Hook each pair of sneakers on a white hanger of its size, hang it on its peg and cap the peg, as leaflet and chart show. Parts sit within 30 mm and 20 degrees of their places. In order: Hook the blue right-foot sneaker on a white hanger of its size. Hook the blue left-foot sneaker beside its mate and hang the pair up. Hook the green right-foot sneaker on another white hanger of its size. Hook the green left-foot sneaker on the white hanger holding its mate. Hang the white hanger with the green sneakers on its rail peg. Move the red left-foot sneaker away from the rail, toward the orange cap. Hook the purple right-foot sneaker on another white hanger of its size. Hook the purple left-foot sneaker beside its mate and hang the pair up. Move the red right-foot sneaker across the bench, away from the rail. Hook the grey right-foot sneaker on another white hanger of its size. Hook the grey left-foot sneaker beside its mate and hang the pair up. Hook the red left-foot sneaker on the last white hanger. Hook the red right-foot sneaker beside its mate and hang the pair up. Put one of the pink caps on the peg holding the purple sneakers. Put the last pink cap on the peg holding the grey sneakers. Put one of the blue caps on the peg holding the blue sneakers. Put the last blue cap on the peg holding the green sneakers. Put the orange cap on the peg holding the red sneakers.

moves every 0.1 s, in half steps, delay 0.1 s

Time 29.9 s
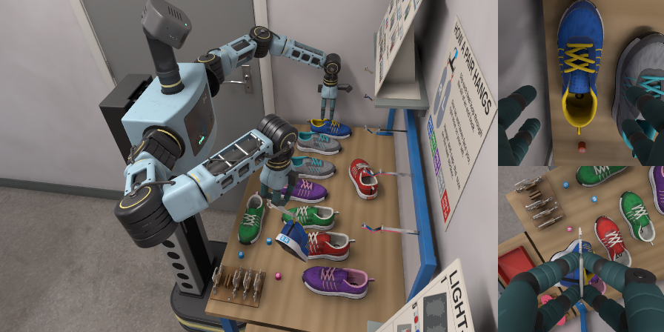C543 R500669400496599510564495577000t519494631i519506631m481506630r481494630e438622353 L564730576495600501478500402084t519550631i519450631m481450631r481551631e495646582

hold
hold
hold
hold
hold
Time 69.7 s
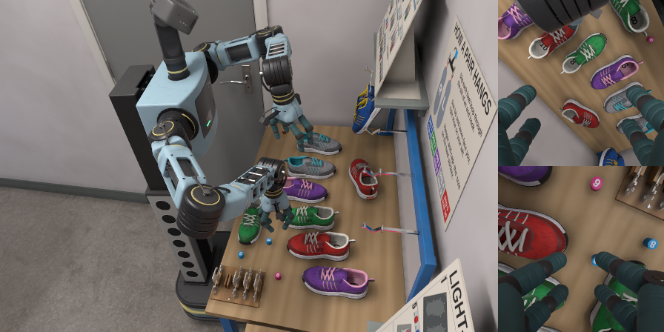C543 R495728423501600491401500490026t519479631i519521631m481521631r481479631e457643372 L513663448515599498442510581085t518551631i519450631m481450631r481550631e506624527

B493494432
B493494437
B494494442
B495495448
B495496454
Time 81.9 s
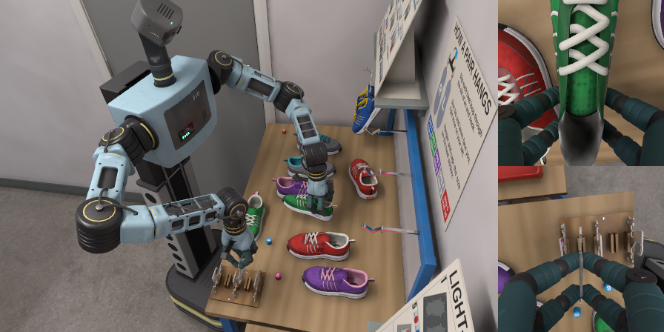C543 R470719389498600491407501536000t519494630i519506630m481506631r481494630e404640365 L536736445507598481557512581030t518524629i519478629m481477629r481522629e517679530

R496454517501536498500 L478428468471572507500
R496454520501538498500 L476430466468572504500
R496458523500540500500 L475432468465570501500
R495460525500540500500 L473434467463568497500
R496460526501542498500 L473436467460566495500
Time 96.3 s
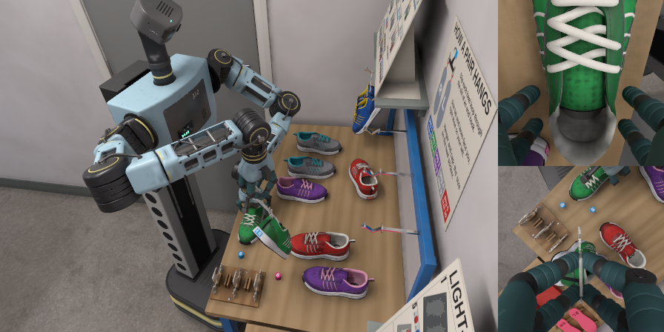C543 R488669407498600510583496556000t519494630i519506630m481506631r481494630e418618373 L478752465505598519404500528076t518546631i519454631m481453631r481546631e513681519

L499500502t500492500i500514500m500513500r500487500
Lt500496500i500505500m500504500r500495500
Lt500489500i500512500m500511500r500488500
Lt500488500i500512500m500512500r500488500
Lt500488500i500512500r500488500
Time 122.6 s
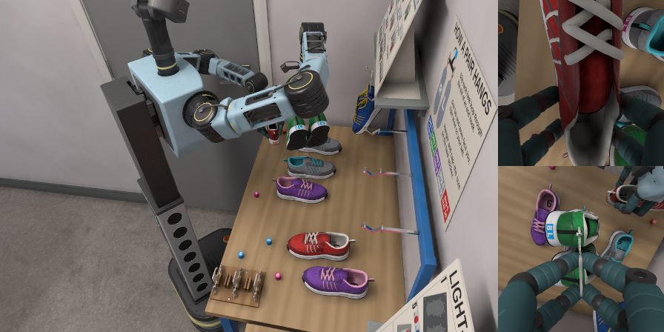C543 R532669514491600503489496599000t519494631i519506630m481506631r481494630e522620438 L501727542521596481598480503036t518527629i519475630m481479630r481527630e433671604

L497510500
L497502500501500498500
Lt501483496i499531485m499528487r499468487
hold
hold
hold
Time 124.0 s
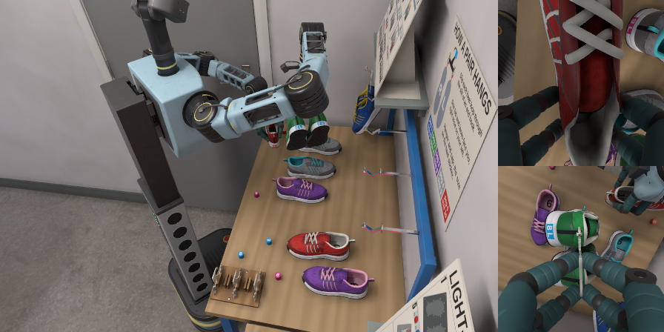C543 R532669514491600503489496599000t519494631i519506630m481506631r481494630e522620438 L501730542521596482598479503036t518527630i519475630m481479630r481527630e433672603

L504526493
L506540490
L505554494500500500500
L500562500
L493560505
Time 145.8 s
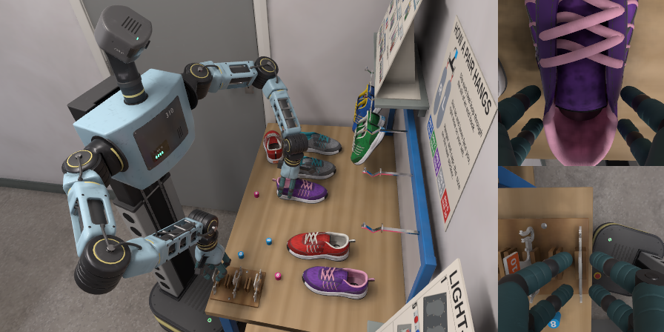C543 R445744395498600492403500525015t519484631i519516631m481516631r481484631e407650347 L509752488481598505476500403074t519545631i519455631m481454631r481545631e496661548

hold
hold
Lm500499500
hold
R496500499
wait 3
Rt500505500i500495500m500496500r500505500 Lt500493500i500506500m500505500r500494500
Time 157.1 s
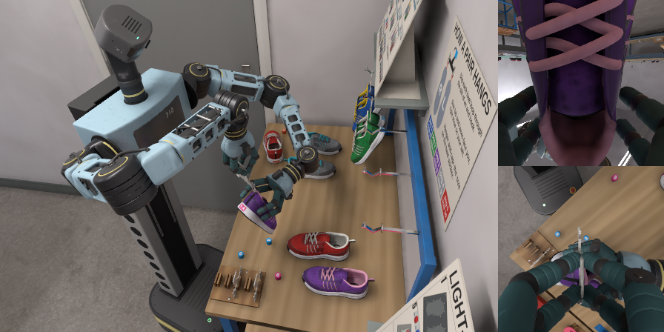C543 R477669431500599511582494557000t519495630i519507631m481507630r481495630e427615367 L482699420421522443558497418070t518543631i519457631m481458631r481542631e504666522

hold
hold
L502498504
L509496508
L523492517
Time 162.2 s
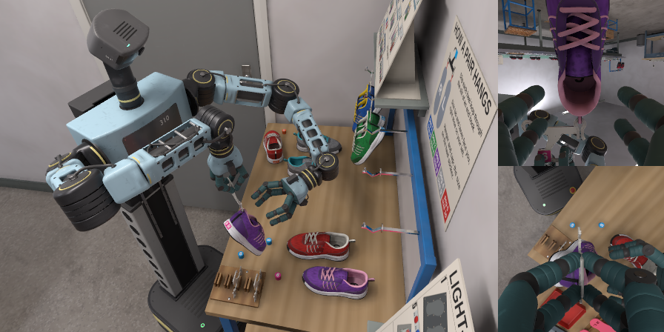C543 R469669415501599511590494544000t519495630i519507631m481507630r481495630e410615360 L490694412413522456544497411068t518542631i519458631m481458631r481543631e511662506

B500499492
B500498492
B501498493
B501499494
B500499494
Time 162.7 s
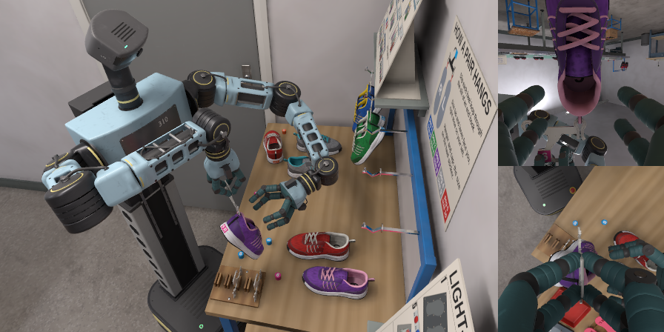C543 R467669412502599511591494541000t519495630i519507631m481507630r481495630e407615359 L488694409412522458542496409068t518542631i519458631m481458631r481543631e512662502

B500499494
B501499494
B501499495
B500499496
B500500496
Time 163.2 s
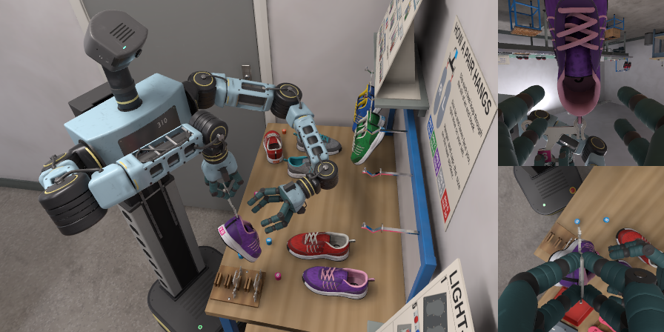C543 R466669410502599510592494539000t519495630i519507631m481507630r481495630e404615358 L487694406411522460540497408068t518542631i519458631m481458631r481543631e513662499

B500500496
B500499497
B500499498
B500500498
hold
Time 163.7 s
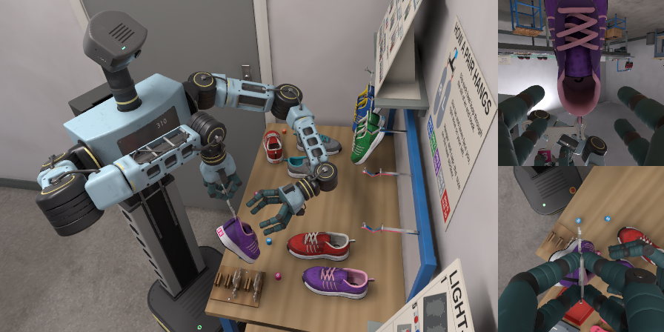C543 R465669409502599510592494538000t519495630i519507631m481507630r481495630e403615358 L486694405410522461539496408068t518542631i519458631m481458631r481543631e513662497

hold
B501500498
B501499494
B500498492
B500499495
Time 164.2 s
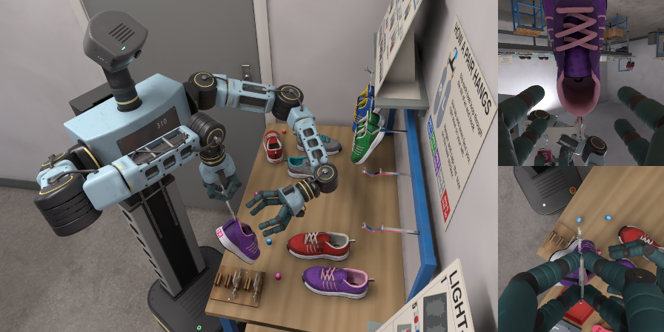C543 R465669408502599510593494537000t519495630i519507631m481507630r481495630e402615357 L485694403410522463538496407068t518542631i519458631m481458631r481543631e514662496

Rt500521487i500461467m500463469
B500500499
hold
B500500498
B500499497
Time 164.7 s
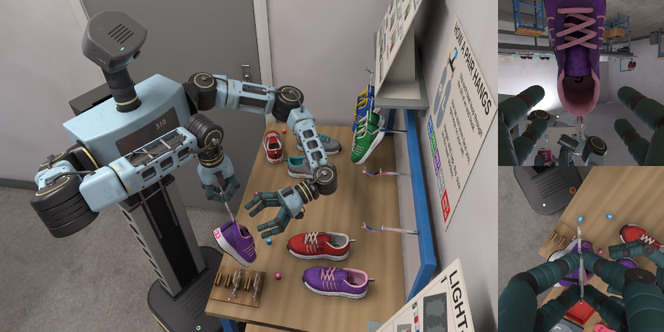C543 R464669407502599510593494536000t519494630i519507631m481507630r481495630e400615357 L484694403410522463537496407068t518542631i519458631m481458631r481543631e514662494

B500499497
B501499496
B501500496
B500500495
B500499495
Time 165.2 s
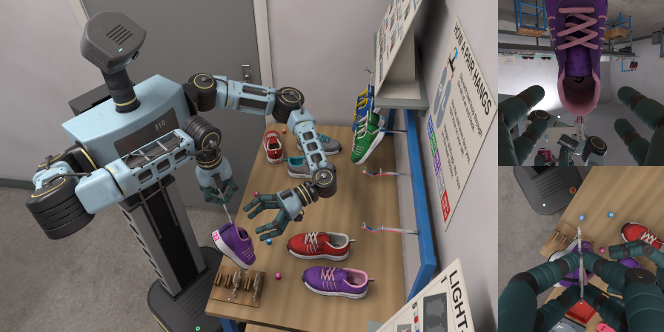C543 R463669405502599510594494535000t519494630i519506631m481507630r481495630e399615356 L483694401409522465536497407068t518542631i519458631m481458631r481543631e514662492

B500499494
B501499494
B501499494
B500498493
B500498492
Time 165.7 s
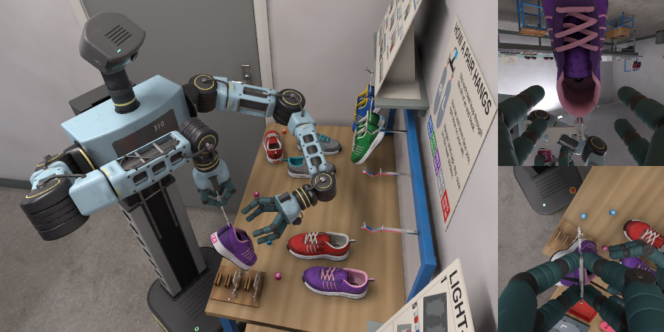C543 R461669403502599510594494533000t519494630i519506631m481507630r481495630e396615356 L482694398408522467533497406068t518542631i519458631m481458631r481543631e514662489

B501499492
B501499493
B500499492
B500499492
B501499491
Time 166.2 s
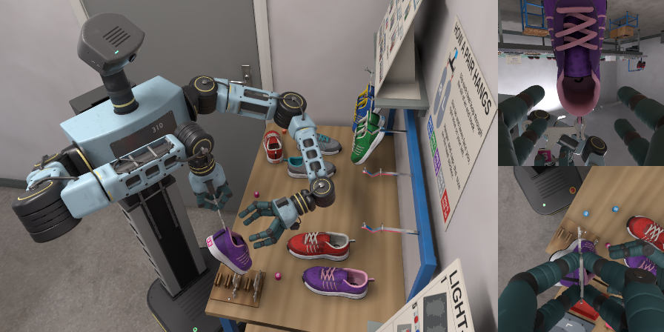C543 R459669401503599510595494530000t519494630i519506631m481507630r481495630e392615355 L479694395407522470530497405068t518542631i519458631m481458631r481543631e515662485

B501498491
B501498491
B500498492
B500499491
B501499491
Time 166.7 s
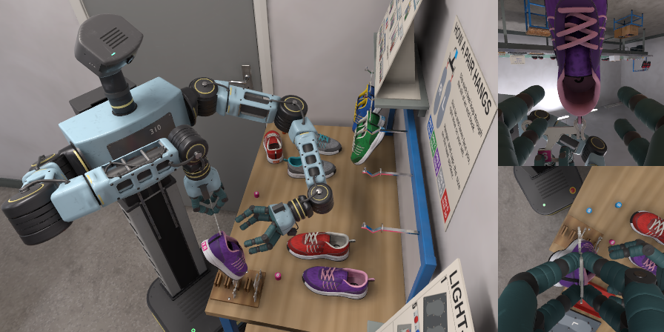C543 R456669398503599510596494526000t519494630i519506631m481507630r481495630e388615354 L476694391406522473527497404068t518542631i519458631m481458631r481543631e515662480

B501499491
B501498492
B501498492
B500499492
B500499492
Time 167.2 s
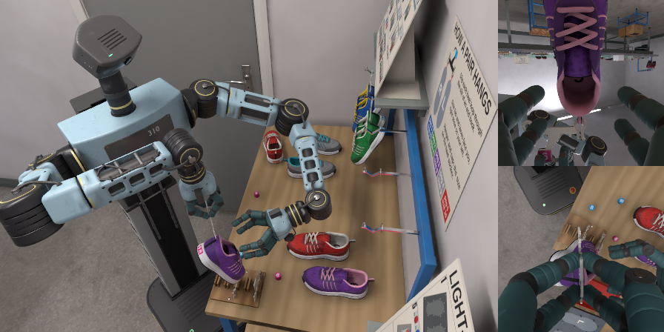C543 R454669395503599510597494523000t519494630i519506631m481507630r481495630e385615354 L474694387406522476524497403068t518542631i519458631m481458631r481543631e515662475

B501499492
B501499492
B500499493
B500498493
B500498494
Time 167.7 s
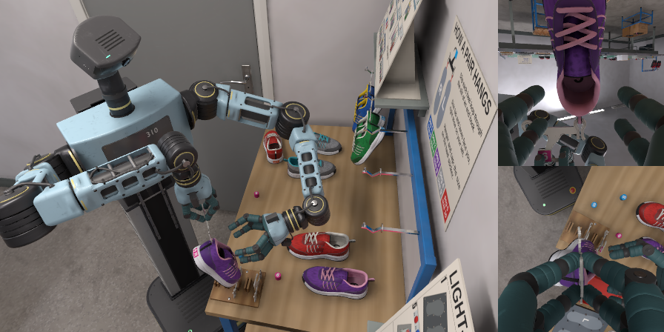C543 R452669393504599510598494520000t519494630i519506631m481507630r481495630e381615354 L471694385405522478521497402068t518542631i519458631m481458631r481543631e515662471

B501499494
B501499494
B500499495
B500500496
B500500496
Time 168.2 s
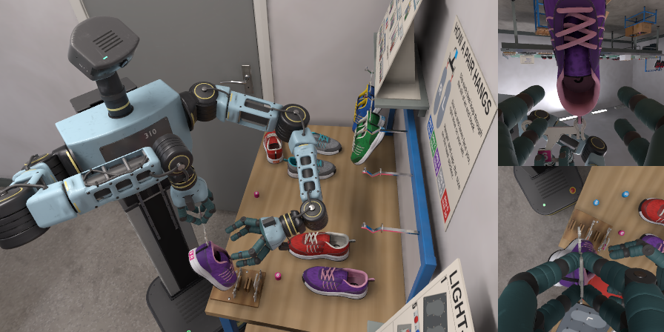C543 R450669391504599510598494518000t519494630i519506631m481507630r481495630e378615353 L469694382404522481519497402068t518542631i519458631m481458631r481543631e515662467

B500499497
B500499497
hold
B500500498
hold
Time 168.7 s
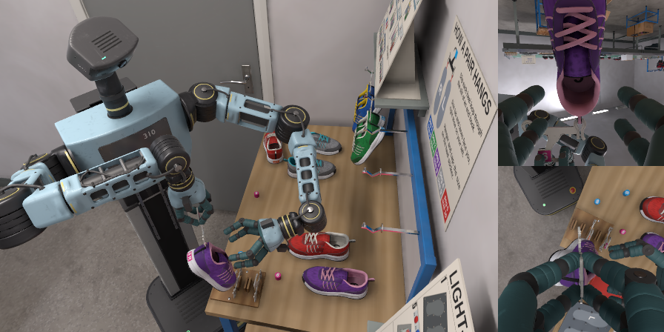C543 R449669390504599510598494517000t519494630i519506631m481507630r481495630e377615353 L468694381404522482518497402068t518542631i519458631m481458631r481543631e515662466

hold
B501500498
B501499494
B501498492
hold
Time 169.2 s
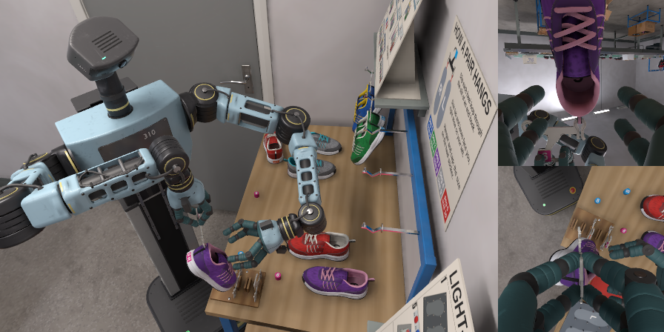C543 R448669389504599510599494516000t519494630i519506631m481507630r481495630e376615353 L467694380404522483517496401068t518542631i519458631m481458631r481543631e515662464

Rt500522488r500535473 B500500498
B500500498
B500500497
B500499495
B500499494
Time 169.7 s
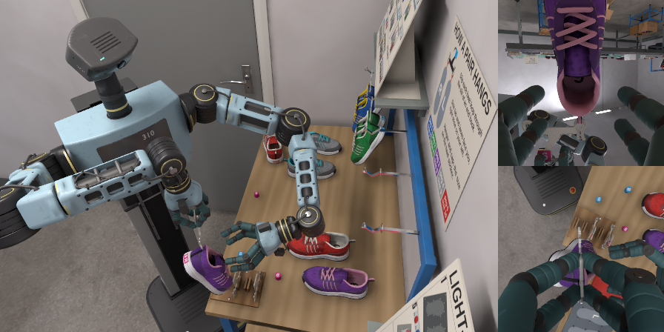C543 R447669388504599510599494515000t519494631i519506631m481507630r481495630e374615353 L466694379404522484516496401068t518542631i519458631m481458631r481543631e515662462

B500499493
B501499492
B501498492
B501498492
B500499492
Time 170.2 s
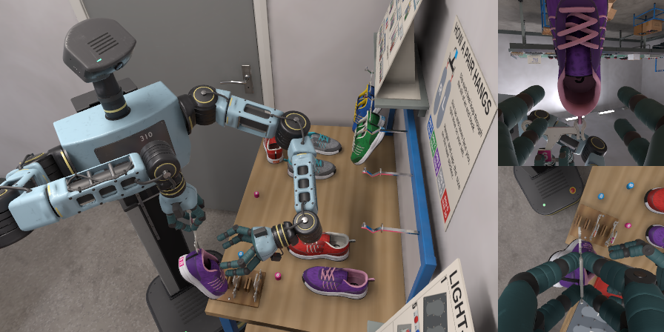C543 R444669386505599510599494512000t519494631i519506630m481507630r481495630e371615353 L463694376403522487513496401068t518542631i519458631m481458631r481543631e514662458

B500499493
B500499494
B501499495
B501499496
hold
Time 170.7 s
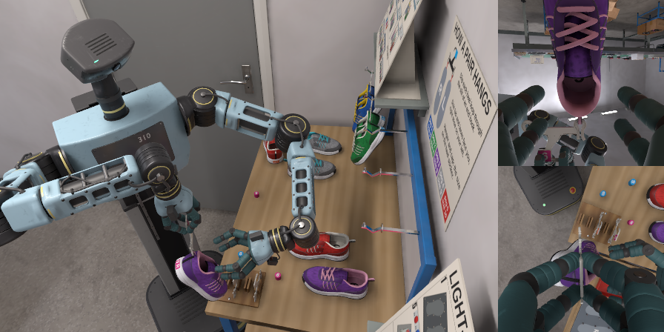C543 R442669384505599509599494509000t519494631i519506630m481507630r481495630e367615353 L461694374403522489510496401068t518542631i519458631m481458631r481543631e514662454

hold
hold
hold
hold
hold
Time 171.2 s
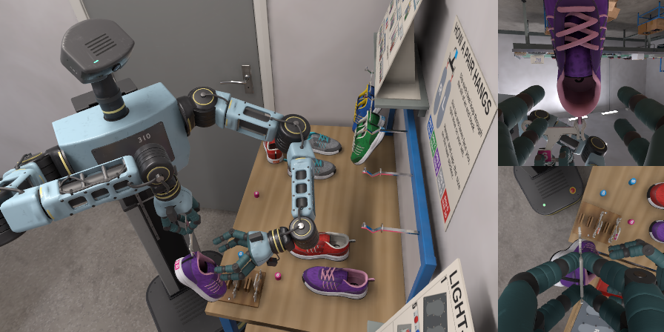C543 R442669384505599509599494509000t519494631i519506630m481507630r481495630e367615353 L460694374403522489510496401068t518542631i519458631m481458631r481543631e514662454

hold
hold
hold
hold
hold
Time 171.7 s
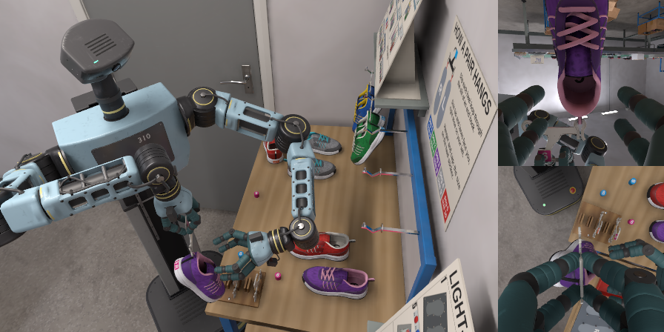C543 R442669384505599509599494509000t519494631i519506630m481507630r481495630e367615353 L460694374403522489510496401068t518542631i519458631m481458631r481543631e514662454

hold
hold
hold
hold
Ri500462468
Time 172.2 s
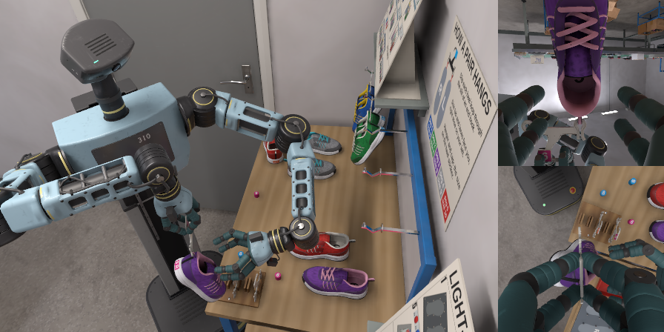C543 R442669384505599509599494509000t519494631i519506630m481507630r481495630e367615353 L460694374403522489510496401068t518542631i519458631m481458631r481543631e514662454

Lt500506500i500493500m500494500r500506500
R499498502 L503502503500498497500t500510500i500490500m500490500r500509500
R503498503 L510504503498496496500
R507498504 L523510507498492490500r500505500
R510496506 L536516510499486486500
R515496507 L552524513497478479500
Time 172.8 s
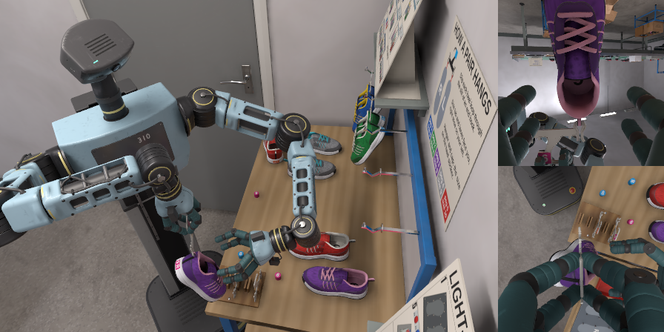C543 R443669384505599510599494509000t519494631i519506631m481507630r481495630e368615353 L463695374404525487512496401087t518552631i519449631m481449632r481551631e514661455

R516496509 L564532515495470475500
R519498508 L574538515493458471500
R518498507 L579542515493446471500
R518498507 L582542515494436474500
R515498504 L581542513493430481500
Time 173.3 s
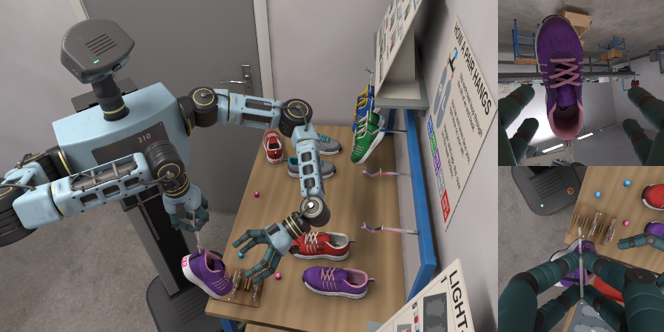C543 R447669385504599510599495509000t519494631i519506630m481507630r481495630e372615355 L478703376417541462537488408088t518552631i519448631m481448631r481552631e517658470

R513498503 L575540511492426488500
R512498502 L570538510491424498500
R510500503 L565534510493426505500
R510500503 L559532511495430512500
R509500502498500499500 L550526509497438516500
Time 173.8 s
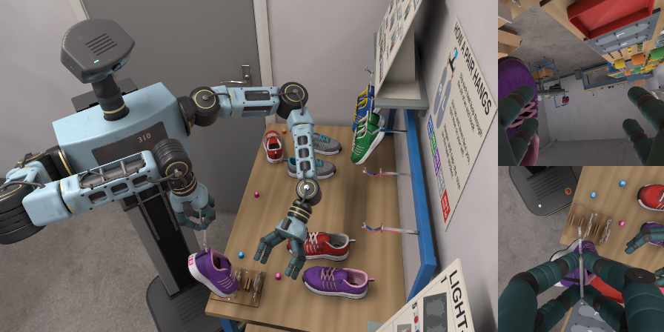C543 R451669386505599509599495509000t519494631i519506631m481507630r481495630e376615356 L496712377454542422579480442088t518552631i519448631m481448631r481552631e516655489

L542524507499446520500
R503500503 L537520505500452521500
R503498503 L533518504502456523500
R506498502 L533516504504456527500
R506498502 L535514506505454531500
